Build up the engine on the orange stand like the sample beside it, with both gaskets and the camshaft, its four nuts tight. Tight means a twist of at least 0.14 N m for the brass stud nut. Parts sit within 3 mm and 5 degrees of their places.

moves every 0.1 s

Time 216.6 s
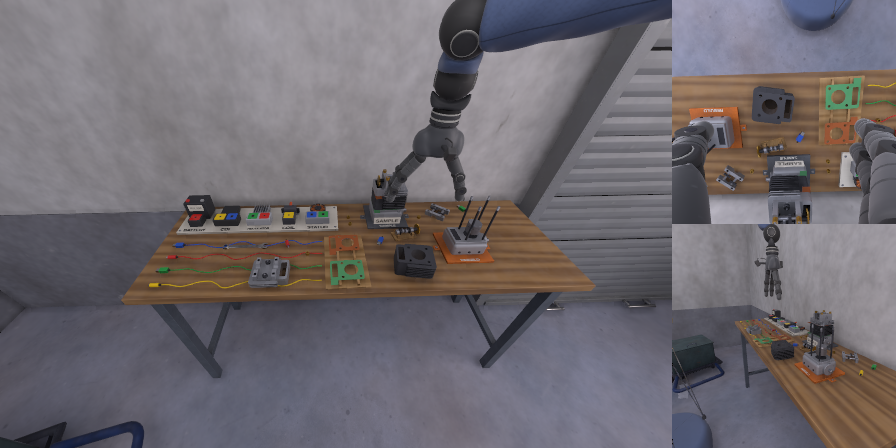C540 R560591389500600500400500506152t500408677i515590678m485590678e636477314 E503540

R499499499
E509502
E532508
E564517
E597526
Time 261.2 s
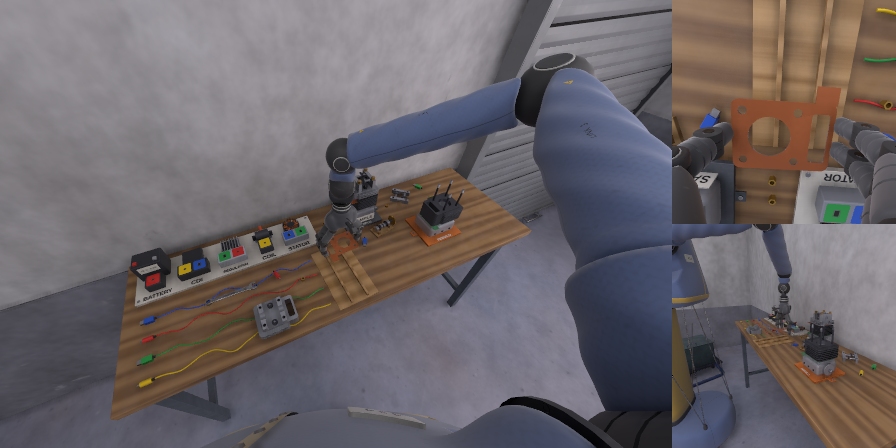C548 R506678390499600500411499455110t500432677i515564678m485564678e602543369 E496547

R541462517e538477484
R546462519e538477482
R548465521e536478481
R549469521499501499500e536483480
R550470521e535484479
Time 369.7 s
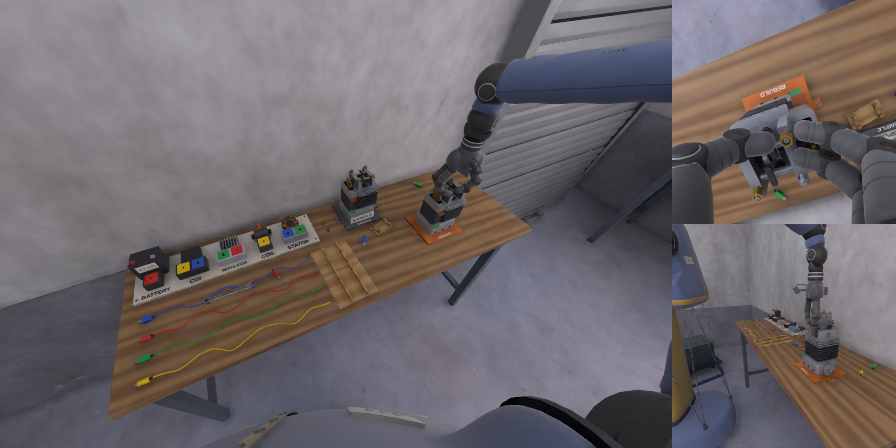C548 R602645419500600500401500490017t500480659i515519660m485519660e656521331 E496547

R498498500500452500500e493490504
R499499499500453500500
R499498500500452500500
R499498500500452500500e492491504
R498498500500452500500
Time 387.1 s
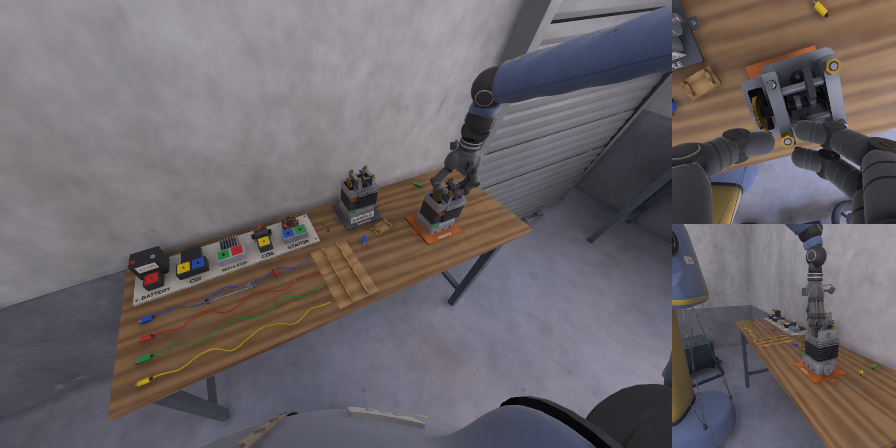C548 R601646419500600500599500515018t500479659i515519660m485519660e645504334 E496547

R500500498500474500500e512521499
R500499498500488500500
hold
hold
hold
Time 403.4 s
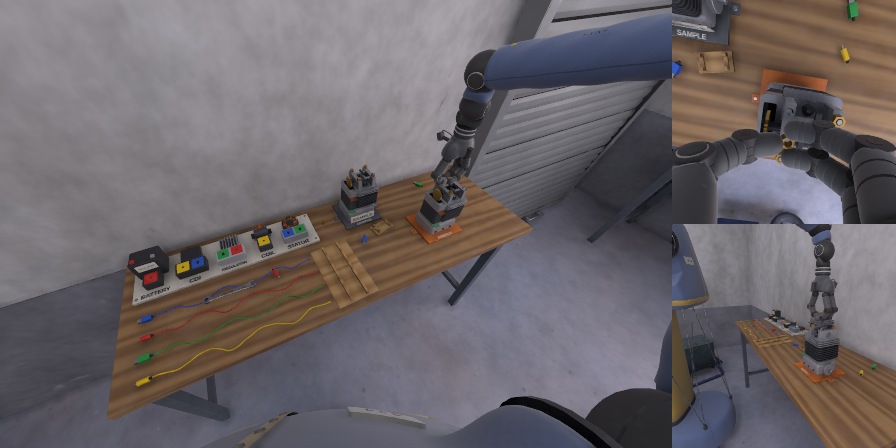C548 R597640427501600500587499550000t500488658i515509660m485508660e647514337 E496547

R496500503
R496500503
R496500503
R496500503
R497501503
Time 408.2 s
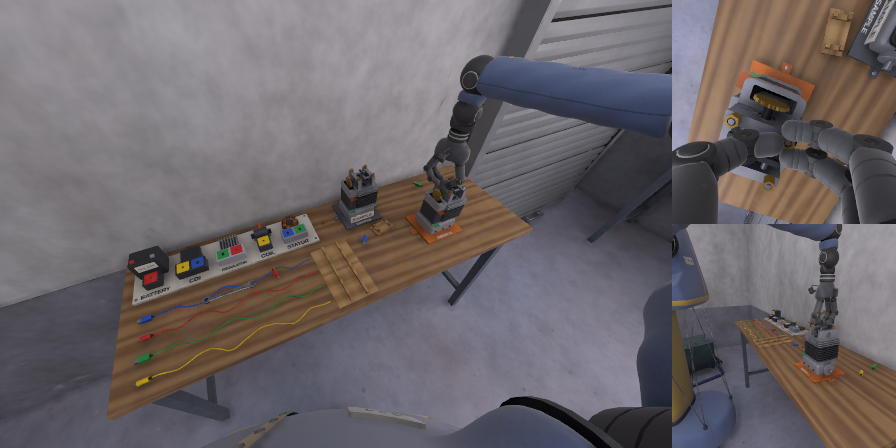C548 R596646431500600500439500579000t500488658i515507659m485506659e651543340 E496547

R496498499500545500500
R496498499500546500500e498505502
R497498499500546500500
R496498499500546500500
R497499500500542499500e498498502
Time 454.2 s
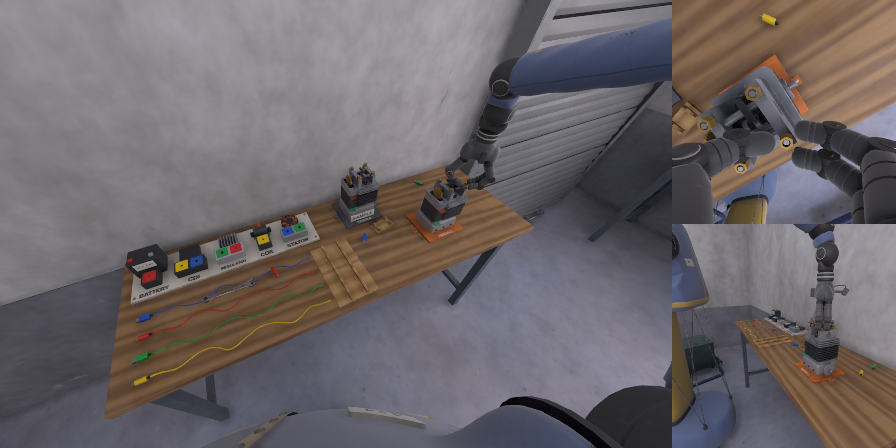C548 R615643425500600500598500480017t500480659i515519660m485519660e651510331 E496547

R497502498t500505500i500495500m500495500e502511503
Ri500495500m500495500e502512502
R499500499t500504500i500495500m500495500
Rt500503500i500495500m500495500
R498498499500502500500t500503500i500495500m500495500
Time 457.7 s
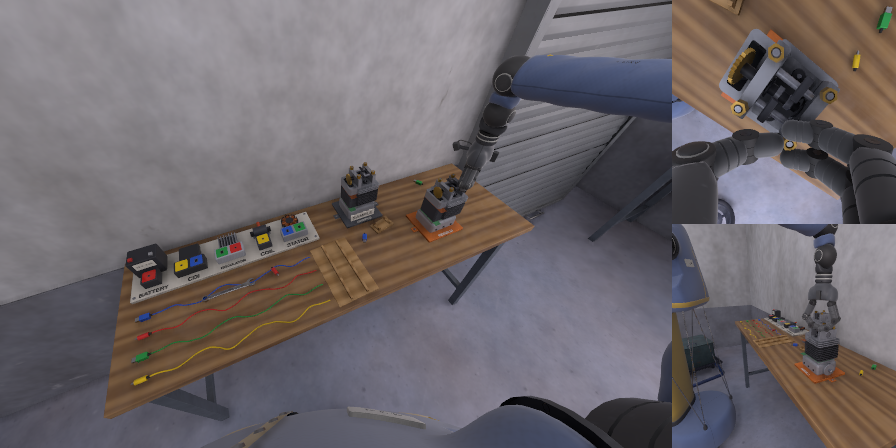C548 R614644424500600500553500585000t500488657i515507659m485507659e661535329 E496547

R498497500501507500500
hold
R499498500
Rt500504498i500498499m500498499
R498497500t500502499i500501500m500501500e495495504
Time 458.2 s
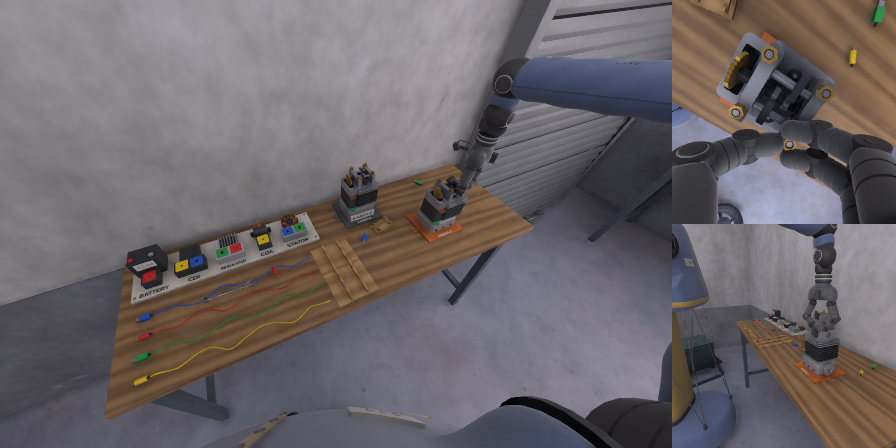C548 R614644424500600501559499581000t500488658i515507659m485507659e662535329 E496547

R499496500t500496500i500507500m500507501e494491504
R499495501t500492501i500512501m500511501e495491504
R499495501500498499500t500491501i500512501m500512501e495492504
R499495500500487499500i500510501m500510501e495493504
R500497498500473500500t500498500i500504500m500504500e497496502
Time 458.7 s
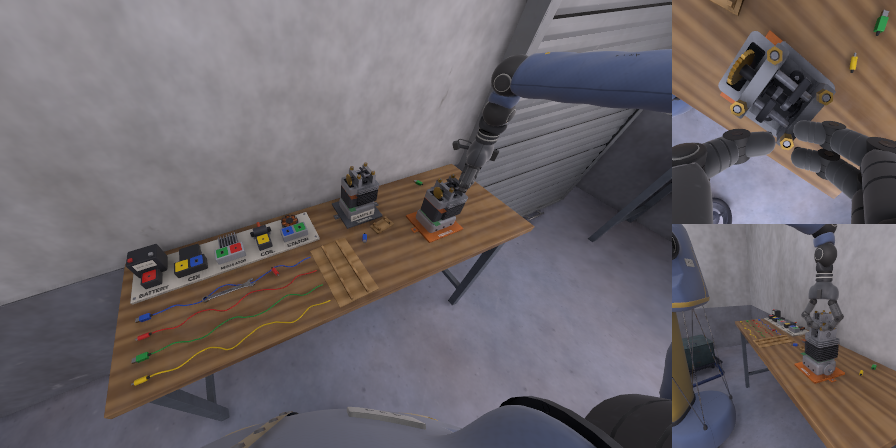C548 R615643424501600501547499588018t500479659i515520660m485520660e660529329 E496547

R500496498500462500500i500501500m500501500
R500496498500456500500i500499500m500499500
R500496499499453500500e495492503
R500497499499452500500e494490504
R500498500500453500500
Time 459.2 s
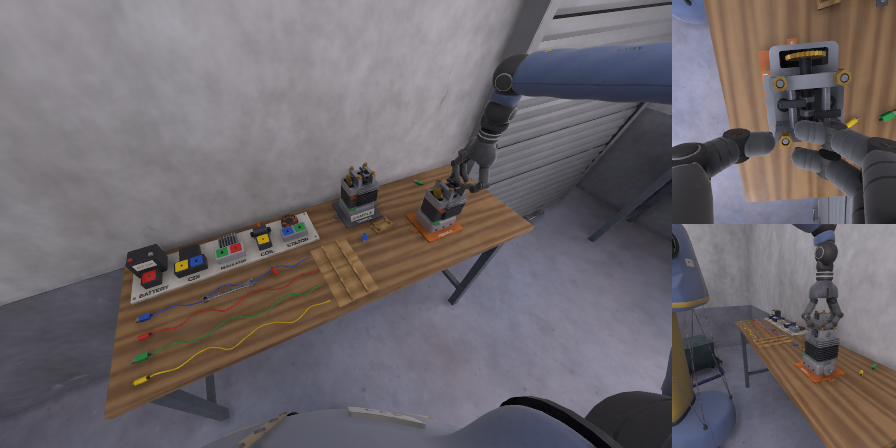C548 R615642424500600500464500593017t500480658i515519660m485519660e659525329 E496547

R500499499500455500500
R500498499500457500500
R500498499500456500500
R499498500500454500500
R499498500500453500500e493493504
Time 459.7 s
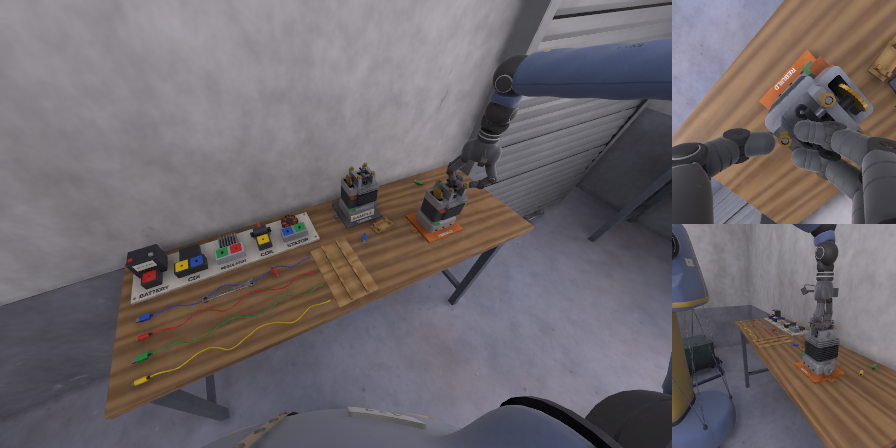C548 R615642425500600500406500533017t500480658i515519660m485519660e658522329 E496547

R499498500500453499500
R499497500500452500500
R499497499500452500500e493490504
R499499499500453500500
R499498500500452500500
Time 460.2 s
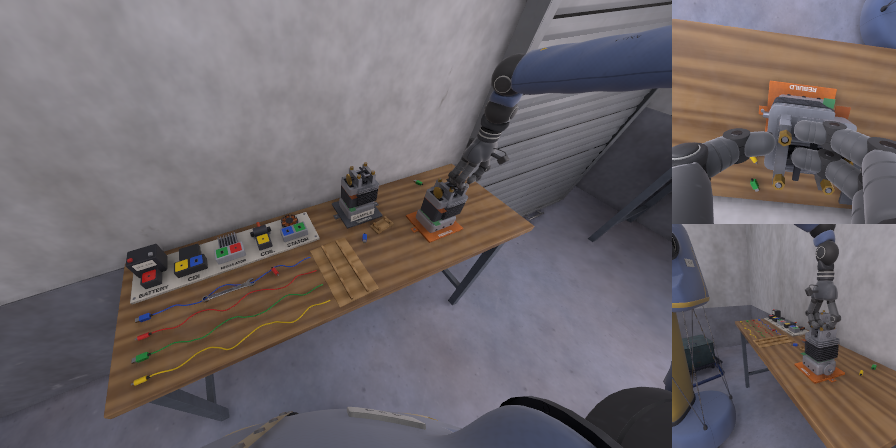C548 R615642425500600500412500453017t500480658i515519660m485519660e655515330 E496547

R499499500500451500500e491490505
R498498500500451500500
R497497499500450500500
R498498499500451500500e490488505
R499498499500452500500
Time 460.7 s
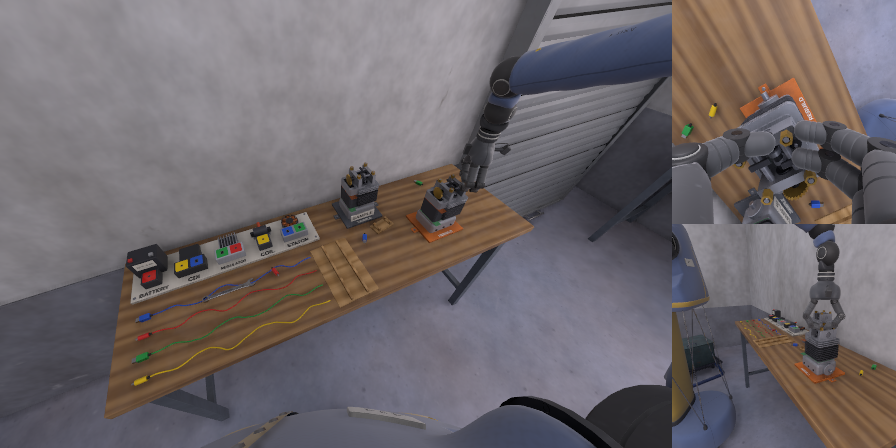C548 R615642426500600500495500400017t500480658i515519660m485519660e650508332 E496547

R498498499500452500500
R498498498500453500500e495498502
R498498498500452500500
R498499498500452500500
R498499498500453500500
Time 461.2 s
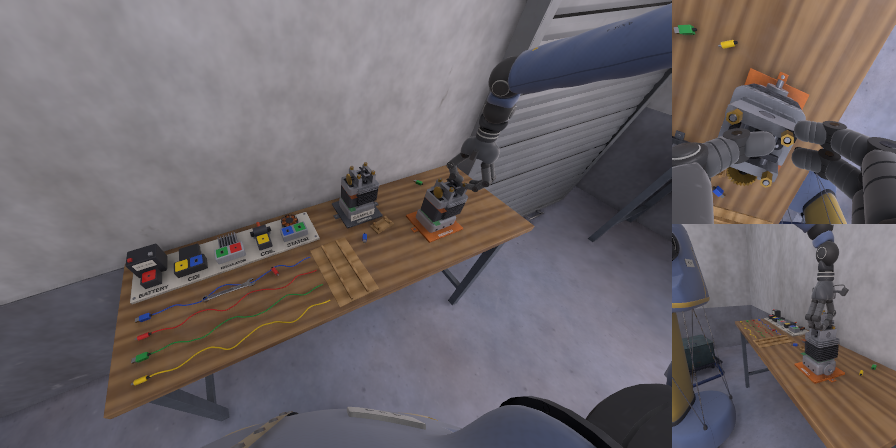C548 R615642425500600500576500436017t500480658i515519660m485519660e647503332 E496547

R499500497500456500500e506513501
R499500498500461500500e513522500
R499500499500473500500e511521500
R499499499500488500500
hold
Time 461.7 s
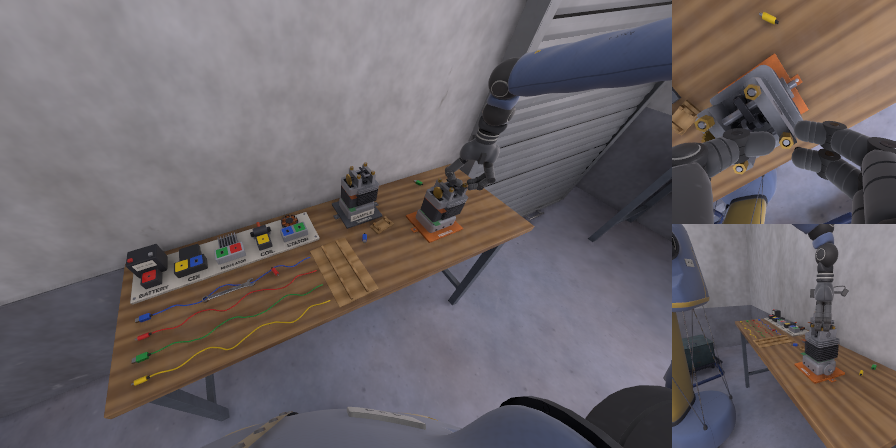C548 R614643425500600500598500481017t500480658i515519660m485519660e651510332 E496547

hold
hold
hold
R500500499t500504500i500496500m500496500e502509502
R500502499i500495500m500495500e504512502
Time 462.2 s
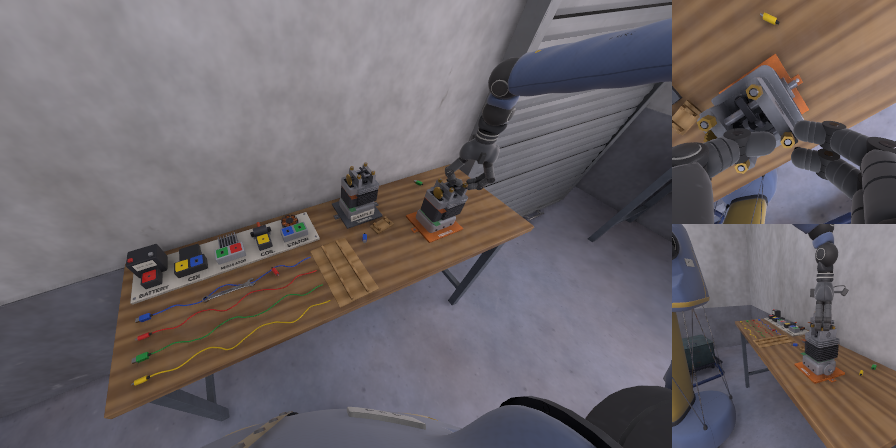C548 R614643425500600500598500480016t500480658i515519660m485519660e652510332 E496547

Rt500504500i500495500e502510502
Rt500504500i500495500m500495500
Ri500495500m500495500
R498497499500503500500t500498500i500495500m500495500
R499498499500514500500i500495500m500495500
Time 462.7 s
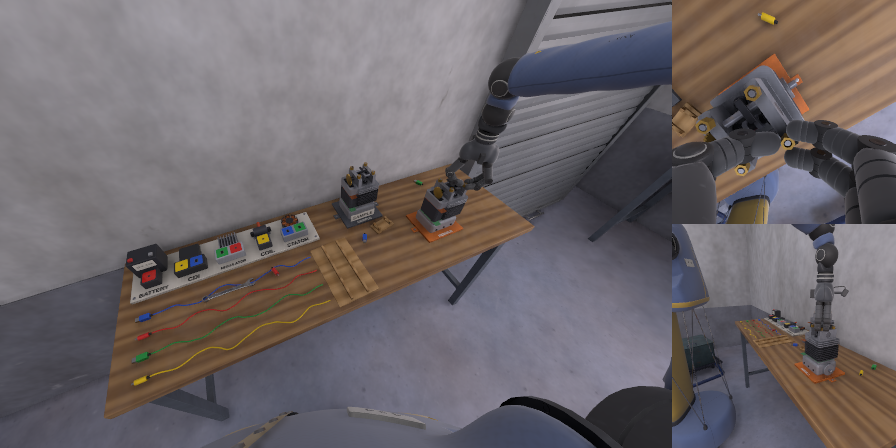C548 R614643425500600500597500476005t500484659i515511661m485511660e652512332 E496547

R500499500500527500500t500500499i500499500m500499500
R500499500501539500500t500504499i500499499m500499499e504513502
R499498501501547500500t500506498i500498498m500498498
R500498500500549500500t500506498i500497498m500497498
R501499500500550500500e503514502
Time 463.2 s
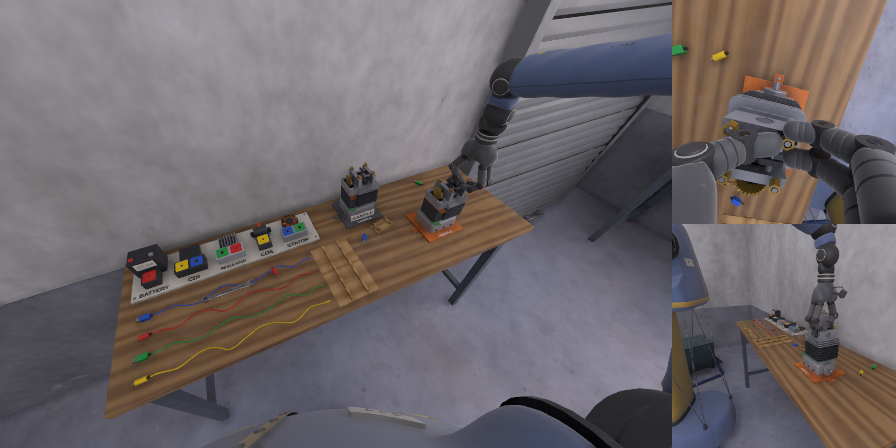C548 R615644426500600500549500413000t500487658i515508659m485510659e655519331 E496547

R500499499500549500500m500496498
R500498499500548500500t500503499
R501498499500548500500
R501498499500548500500t500504499i500498500e502511501
R501498498500547499500i500497499
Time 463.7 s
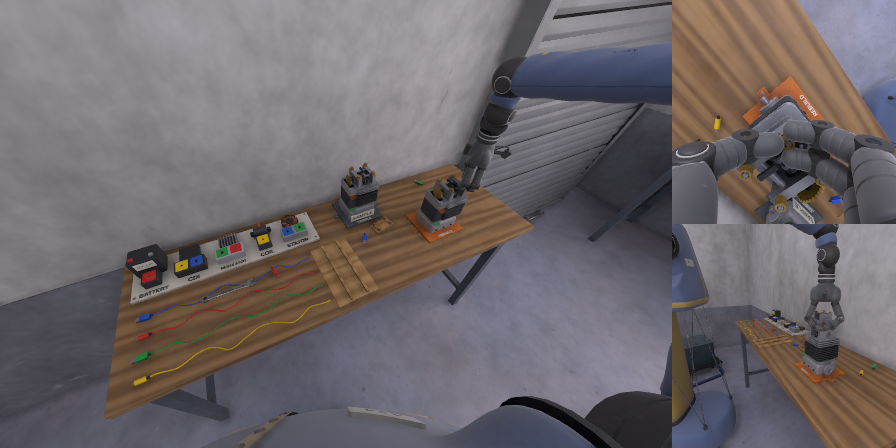C548 R616644426500600500468500405000t500488658i515508659m485509659e658524330 E496547

R500498498500548499500
R500499498500548500500t500504498m500496499e503512500
R500499497500547500500
R500498497500548500500
R500498497500547500500e502510500
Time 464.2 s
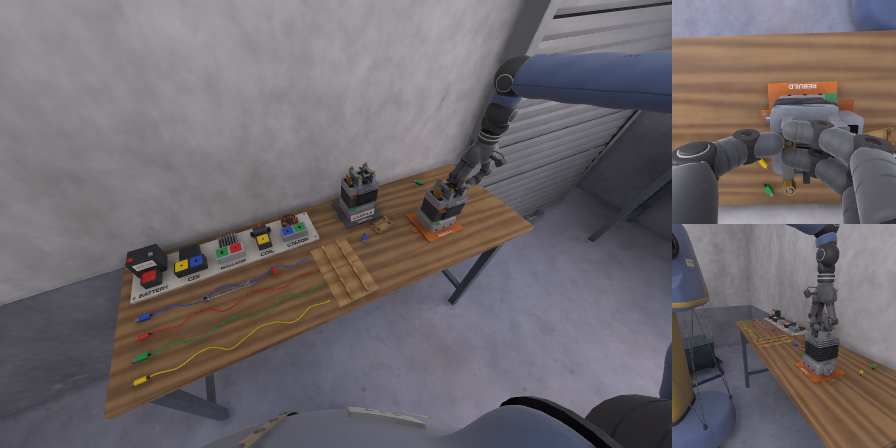C548 R616644425500600500403500476000t500489658i515508659m485509660e660530329 E496547

R499499497500548500500
R498499497500548500500
R498498497500548500500e501509501
R498499498500547500500
R498499498500547499500
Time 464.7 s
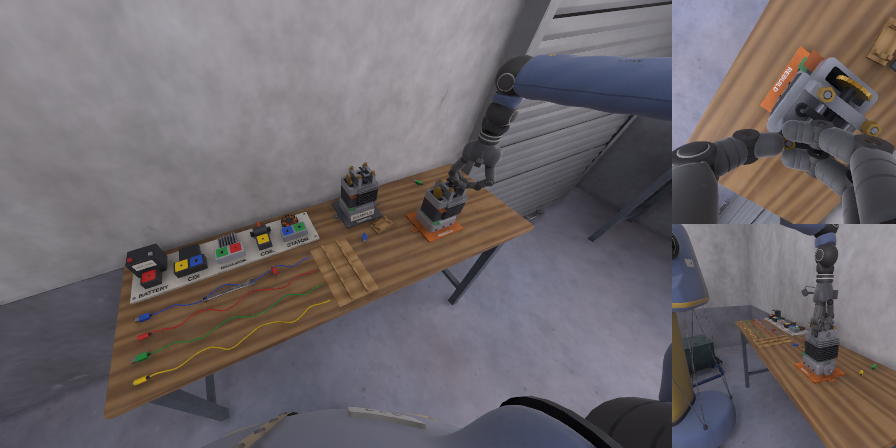C548 R616643424500600500422500562000t500489658i515507659m485508660e662534328 E496547

R498498498500547499500e500508502
R497499498500547500500
R497498499501548500500
R498498499500548500500e500508501
R497499499500548500500
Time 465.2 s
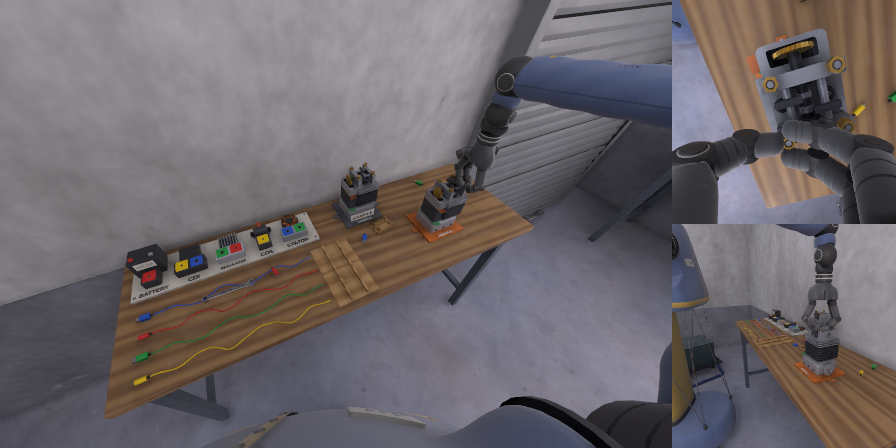C548 R616644424500600500492500600000t500488658i515507659m485508660e663538328 E496547

R497498500500547500500e498505503
R498498500500542500500e497494503
R498499500500534500500e494483504
R498498500500521500500
hold
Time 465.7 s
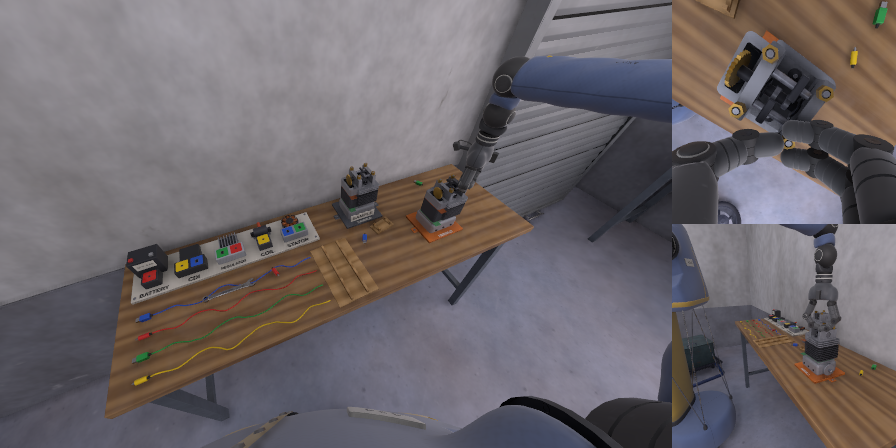C548 R615644424500600500557500582000t500488658i515507659m485508660e662535329 E496547

R500498500500501500500
hold
Re498498502
R499498499t500502499i500501500m500500499
R499497499t500496500i500507501m500506500e497494502
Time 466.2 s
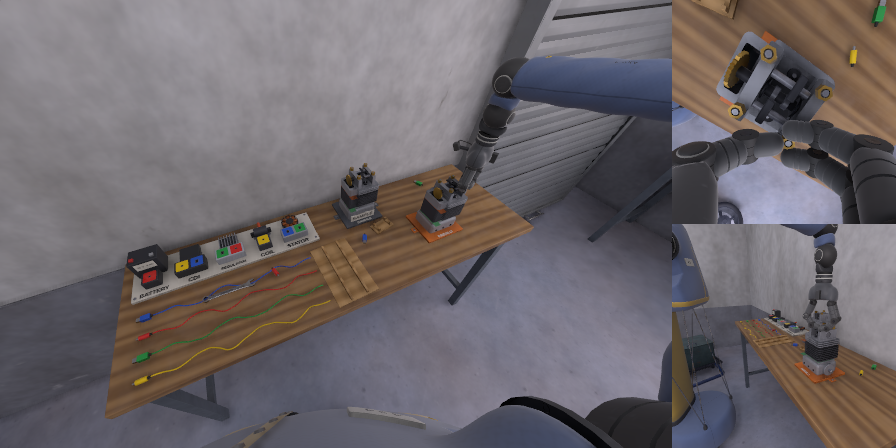C548 R615644424500600500559500581000t500488658i515508659m485508660e661534329 E496547

R500496500t500492501i500511501m500511500e496492502
R500495501500498500500t500491501i500511501m500511501e496492502
R500496499500487500500e496494502
R499496499500473500500t500498500e497494502
R500496498500463500500i500501500m500501500e497495502
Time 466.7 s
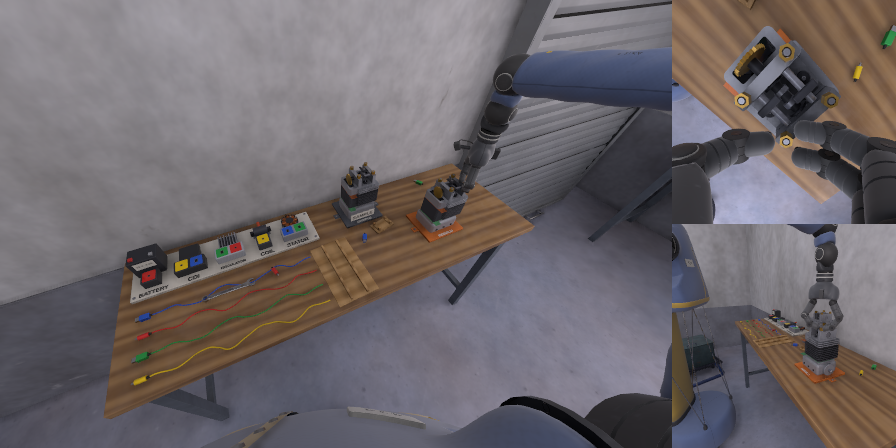C548 R615643424500600500533500594018t500479659i515519660m485519660e660529329 E496547

R500495499500456500500e497493502
R500497498500455500500e497494502
R500498499500456500500
R500499499500457500500
R500498499500456500500
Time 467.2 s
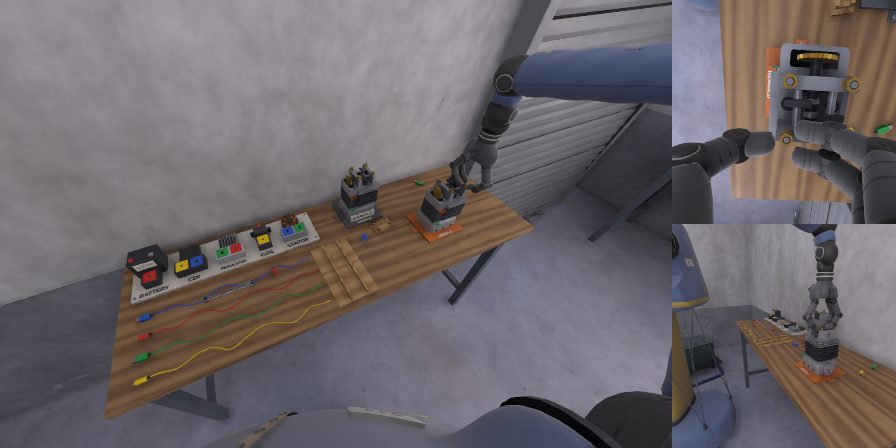C548 R616643424500600500451500587018t500479659i515519660m485519660e659525329 E496547

R500498499500453500500
R499498500500452500500
R499498500500452500500e494493503
R499498500500453500500
R499498499500453500500e494492503
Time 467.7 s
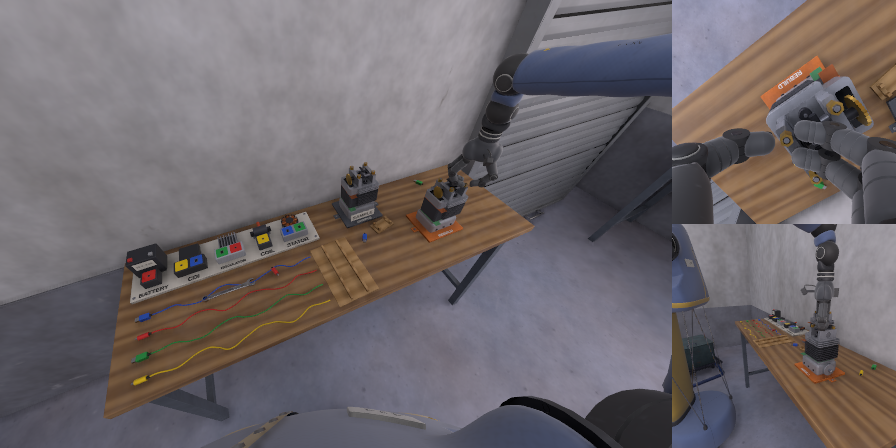C548 R616642425500600500401500515018t500479659i515519660m485519660e657520330 E496547

R499498500501452500500
R499498500500452500500e493491504
R499498500500452500500
R499497500500452500500e491489505
R498498499500451500500
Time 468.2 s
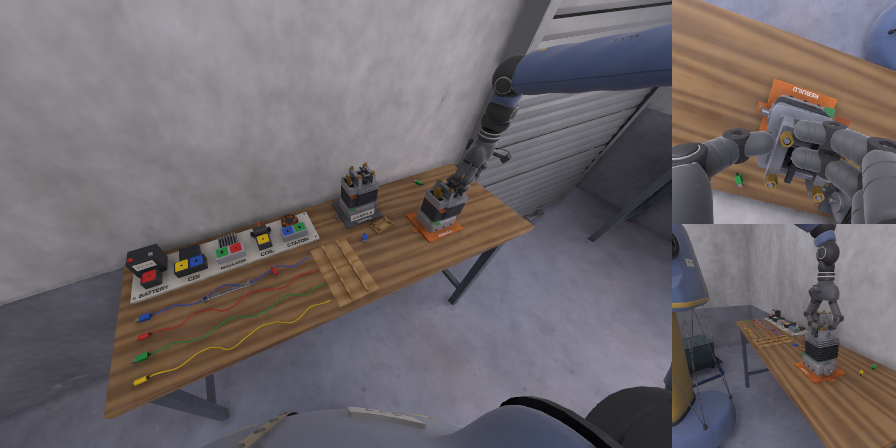C548 R616642425500600500428500430018t500479659i515519660m485519660e654514331 E496547

R498497499500450500500
R498498499500450500500e490489505
R498499499501451500500
R498498499501452500500e489488505
R499498499500452500500
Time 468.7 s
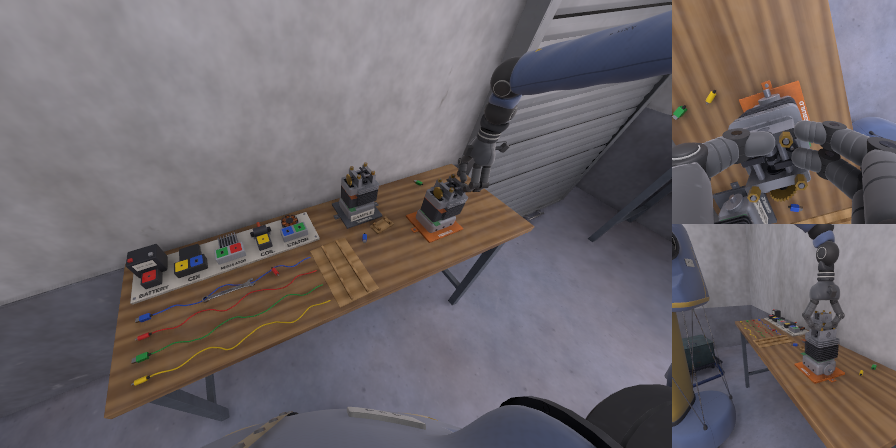C548 R615642426500600500514500401018t500479659i515519660m485519660e649506332 E496547

R498497499500452500500e495498504
R498499498500452500500e500505503
R498500498500452500500e500505502
R498500498500452500500e499504502
R498499498500456500500e503509502
